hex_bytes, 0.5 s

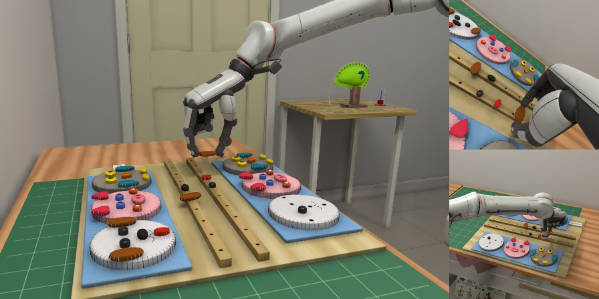R -40 240 884, -4 100 -1, -96 -5 -28, 21, tips 21 35 177, 21 95 178, 9 61 93, -14 58 83, -30 58 75. Base. Camera 321, 0 26 96, 100 -1 0

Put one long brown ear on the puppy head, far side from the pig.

D956307EA7F27FB7E0F3C8008008008008008008008008008058157FB800800800800800800
